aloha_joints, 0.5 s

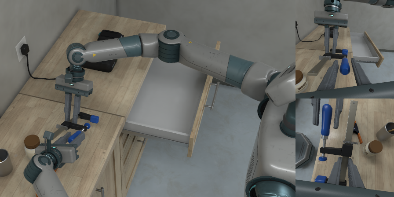R joints 88 25 -88 55 -71 77 -61, 789 -140 1017, 1 42 -91, 100 -3 0, 19. L joints 71 25 -68 71 123 -58 129, 727 -42 1059, -2 -90 -43, -97 -8 21, 40. Torso joints 757. Camera 228 842 2224, 19 -69 -70, -96 -28 2
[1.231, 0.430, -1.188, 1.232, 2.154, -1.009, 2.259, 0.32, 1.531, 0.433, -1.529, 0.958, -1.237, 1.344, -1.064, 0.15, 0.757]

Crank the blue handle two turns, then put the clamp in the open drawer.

[1.288, 0.450, -1.310, 1.236, 2.269, -0.945, 2.966, 0.00, 1.532, 0.432, -1.527, 0.955, -1.233, 1.349, -1.066, 0.00, 0.757]
